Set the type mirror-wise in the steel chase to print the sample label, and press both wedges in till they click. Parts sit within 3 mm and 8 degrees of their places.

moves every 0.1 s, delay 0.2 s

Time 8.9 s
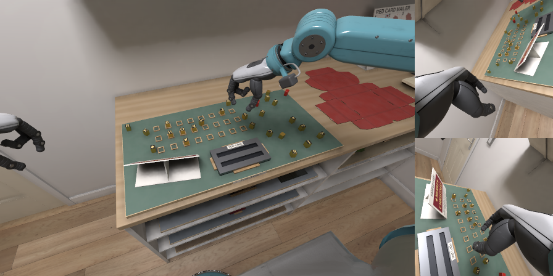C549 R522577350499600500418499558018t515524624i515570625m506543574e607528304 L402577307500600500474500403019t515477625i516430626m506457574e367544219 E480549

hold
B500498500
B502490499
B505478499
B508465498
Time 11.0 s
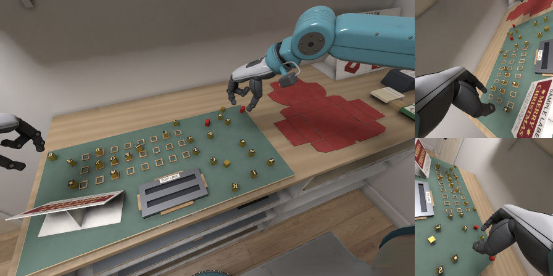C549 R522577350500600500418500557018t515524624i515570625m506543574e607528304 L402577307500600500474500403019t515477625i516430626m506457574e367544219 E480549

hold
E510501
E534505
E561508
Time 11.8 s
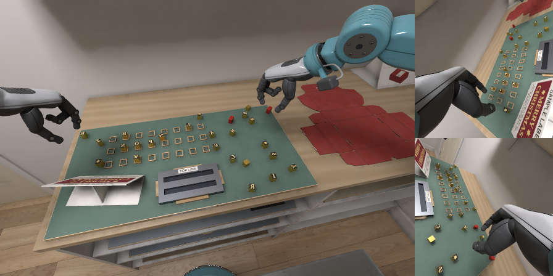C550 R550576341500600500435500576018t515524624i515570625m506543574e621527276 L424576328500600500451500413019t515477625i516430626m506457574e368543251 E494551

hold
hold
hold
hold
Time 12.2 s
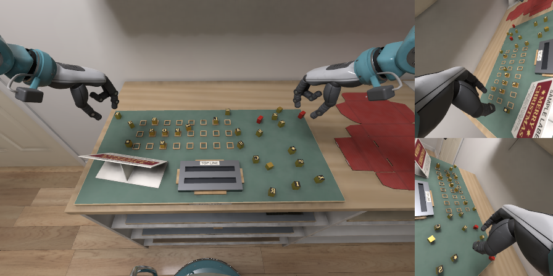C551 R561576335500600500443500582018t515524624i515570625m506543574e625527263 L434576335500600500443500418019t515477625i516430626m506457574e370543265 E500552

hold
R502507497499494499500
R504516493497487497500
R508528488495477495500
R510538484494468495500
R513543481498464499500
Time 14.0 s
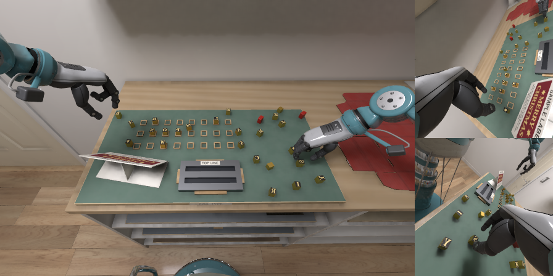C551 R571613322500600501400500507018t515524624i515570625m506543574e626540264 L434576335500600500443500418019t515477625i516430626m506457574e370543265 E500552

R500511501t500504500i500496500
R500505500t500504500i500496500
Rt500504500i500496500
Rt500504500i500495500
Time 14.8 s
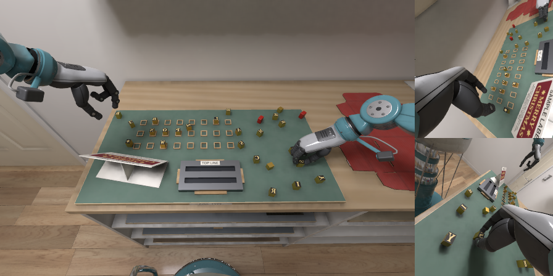C551 R571618322500600500400500507005t515533625i515562626m506543574e625542266 L434576335500600500443500418019t515477625i516430626m506457574e370543265 E500552

R497477500500501500500
R487473498500506499500t501508498i501493498m500500497
R475475496499512496500m500500497
R463485494498518493500m500500497e496487508
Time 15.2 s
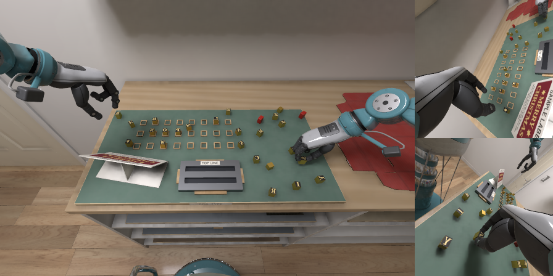C551 R569611322501600500401501510004t515533624i515561625m506544572e626540264 L434576335500600500443500418019t515477625i516430626m506457574e370543265 E500552

R455495493497521491500m500500497e489486520
R451499493496523490500e480486532
R449500493495525489500m500500497e471486541
R449500494495526490500e466495543
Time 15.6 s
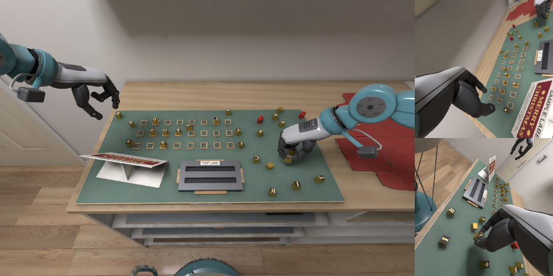C551 R552607319513599494408514537004t515533624i515561625m506544568e621535272 L434577336500600500443500418019t515477625i516430626m506457574e370543265 E500552

R446500493496528493500e461503542
R441500491498531498500m500501498
R437499490503533502500
R437499489506533505500
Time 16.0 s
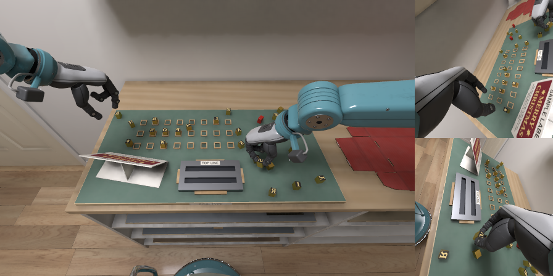C551 R529607315519597482432526568004t515533624i515561625m507544566e605534290 L434576335500600500443500418019t515477625i516430626m506457574e370543265 E500552

R437499489506533505500
R437500489504533503500e425515527
R440501490501531501500e422511520
R445502491499528500500e429511511
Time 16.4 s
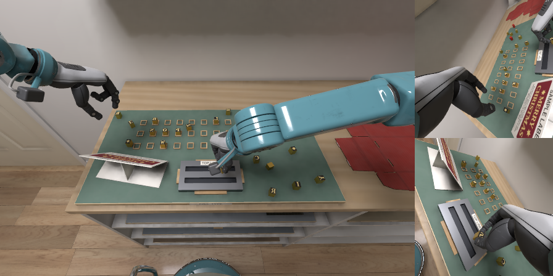C551 R502607311506598483470518594005t515533624i515561625m507545565e578540303 L434576335500600500443500418019t515477625i516430626m506457574e370543265 E500552

R462505493499520500500e449511503
R480508496499511500500
R493507499
R499504500500501501500
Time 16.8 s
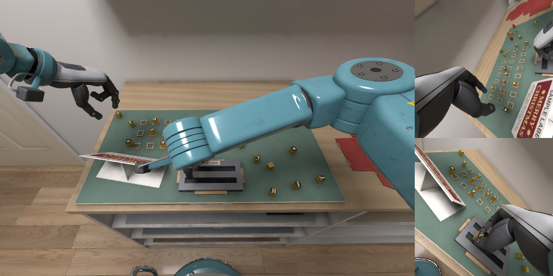C551 R485609308501598481499519598005t515533624i515561625m507545565e556544306 L434576335500600500443500418019t515477625i516430626m506457574e371543265 E500552

R500501500
hold
hold
R500505500
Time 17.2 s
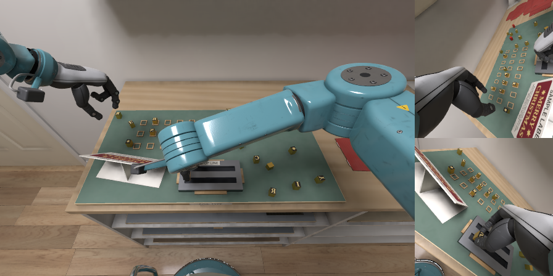C551 R484610308499598481500519598005t515533624i515561625m507545565e556545306 L434576335500600500443500418019t515477625i516430626m506457574e370543265 E500552

R499511500501499500500
R498513500
R498510501
R499506502
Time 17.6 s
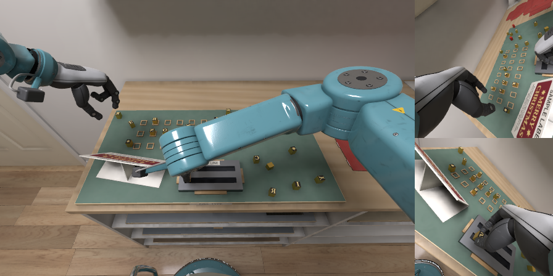C551 R484613308500598482499518598005t515533624i515561625m507545565e555547305 L434576335500600500443500418019t515477625i516430626m506457574e370543265 E500552

hold
R500501500503500500500
R500502498508501500500
R500504496512501500500
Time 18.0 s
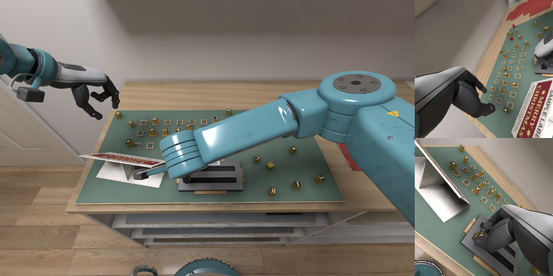C551 R484615308500599483499517599005t515533624i515561625m507545565e555548305 L434576335500600500443500418019t515477625i516430626m506457574e370543265 E500552

R500505495514500500500
R499504496510500500500e489500499
R498502498505500500500
hold
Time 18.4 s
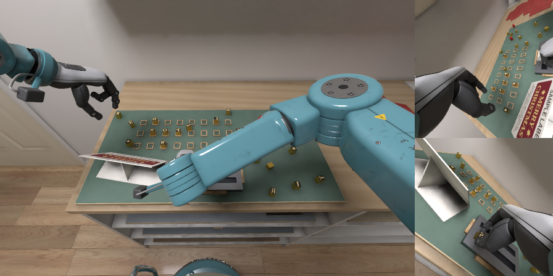C551 R484617307500600500499500600005t515533624i515561625m507545565e551549305 L434576335500600500443500418019t515477625i516430626m506457574e370543265 E500552

hold
Rt500506498i501494498
R500501500499500501500t500503499i500497499
Rt500499500i500501500
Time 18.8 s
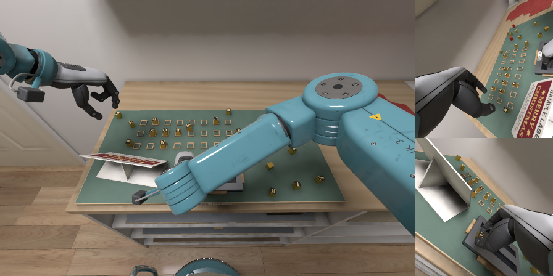C551 R483617307500600501499499600005t515533624i515561625m507545565e550549305 L434576335500600500443500418019t515477625i516430626m506457574e370543265 E500552

R500500500500500499500t500499500
R500499500t500498500i500502500
R500496500t500498500i500502500
R500488500t500496500i499504500
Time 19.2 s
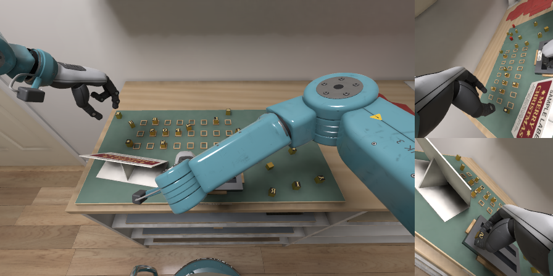C551 R483617307500600501499499600007t515531624i515563625m507545565e550549305 L434576335500600500443500418019t515477625i516430626m506457574e370543265 E500552

R502480501t500493500i499507500m500500502 L502500500
R511474504500497500500i500506500m500499507 L510503499500501500500
R523473508500494500500 L522506497500503500500
R540475515500491500500t500498500m500501504e552474501 L541511494500506500500
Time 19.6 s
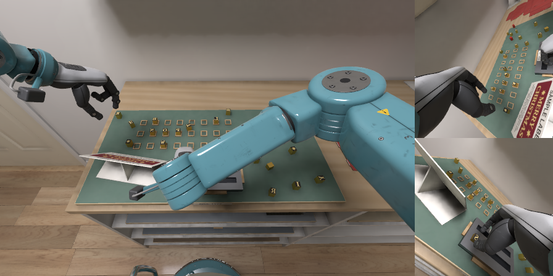C551 R485609308500600501498499600016t515525624i515569625m507544567e553545306 L436577335500600500442500418019t515477625i516430626m506457574e371543266 E500552

R552478519499489500500m500500502e568473494 L556515492500508500500
R558480520499488500500m500500502e577475485 L563517492500509500500
R559481521500487500500e578479474 L565517491500510500500
R558481521500487500500m500500502e574482465 L564517490500510500500
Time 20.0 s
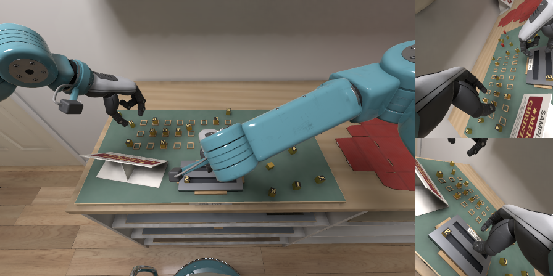C551 R505599315500600501483499599018t515524624i515570625m507544572e580534303 L456582332500600500434500425019t515477625i516430626m506457574e379547277 E500552

R559480521499488500500e568484457 L564517490500509500500
R559480521499488499500e562489452 L564518491500509500500
R559480522500487499500e552493450 L565517492500509500500
R559480521500487499500e541494452 L565517491500509499500
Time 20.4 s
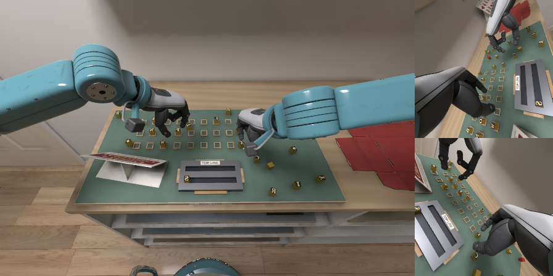C551 R529591323500600500465500594018t515524624i515570625m507544574e609527286 L484589328500600500424500435019t515477625i516430626m506457574e396553292 E500552

R558481521500487500500e532497456 L564518491500510499500
R554481520500488500500 L564517491501510499500
R547485516500490499500 L564517491501509500500
R530490510500493499500 L564518491500509500500
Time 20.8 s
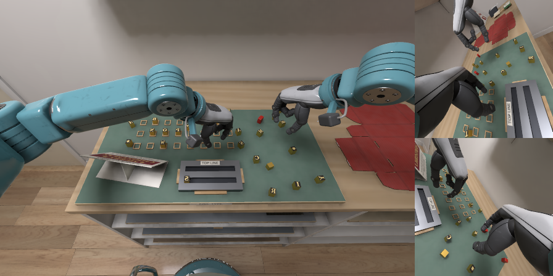C551 R553583332499600500449500586018t515524624i515570625m507544574e623527267 L511597325500600500416500446019t515477625i516430626m506457574e419559300 E500552

R514495505500496499500 L563518491500509499500
R505498502 L558518492501509499500e553502499
L550518493501507499500e546493499
R500500500500500500500 L533519497501505499500e530496498
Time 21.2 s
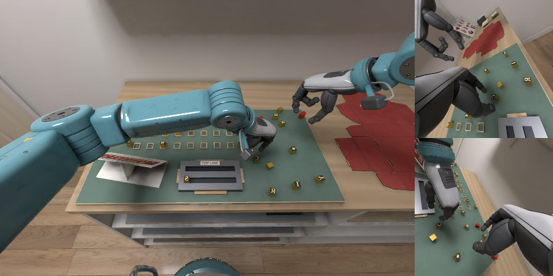C551 R562580335500600500443500582018t515524624i515570625m507544574e626527263 L537605320500600500409499458019t515477625i516430626m506457574e444561302 E500552

L515518499
L504512501
R499500500 L501504501500500500500
hold
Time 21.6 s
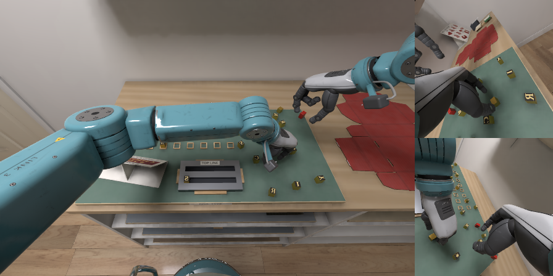C551 R562580335500600500443500582018t515524624i515570625m507544574e626527263 L547612319500600500408500462019t515477625i516430626m506457574e452561300 E500552

L499500500
L499501500t501495500i500503500
L499510500t501493500i500505500
L499518500t500493500i499505500
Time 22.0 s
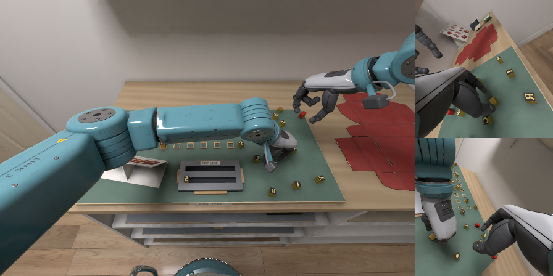C551 R562580335500600500443500582018t515524624i515570625m507544574e626527263 L547612319500600500408500462018t515476625i516430626m506457574e452561300 E500552

L499517500t500494500i500506500
L499511501t500495500i500506500
L500505501t500495500i501506500
L500502500t500495500
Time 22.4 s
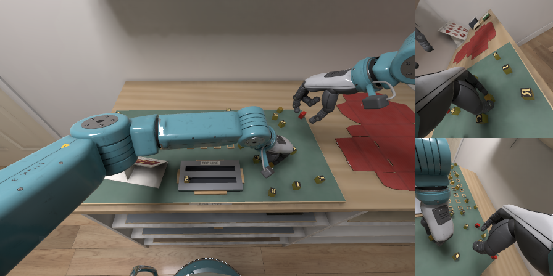C551 R562580335500600500443500582018t515524624i515570625m507544574e626527263 L546618319500600500408500462006t515468625i515437626m506457574e452565299 E500552

Lt500497499i500504499
Lt501493497i501508497m500500497
hold
L500499500t500491498i501509498m500500497
L500488500i501508498m500500497
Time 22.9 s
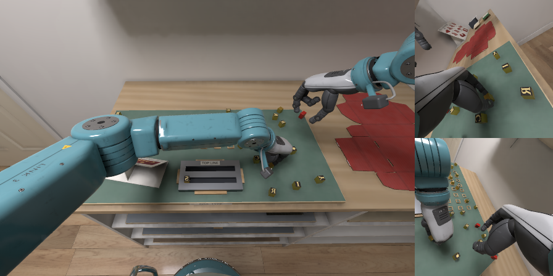C551 R562580335500600500443500582018t515524624i515570625m507544574e626527263 L546618319500600500408500462004t515467624i516439626m506456573e452565299 E500552

L498476500500499500500m500500497
L488471500499493502500
L474474499497485505500t501492498m500500497e484483509
L456484500495476508500
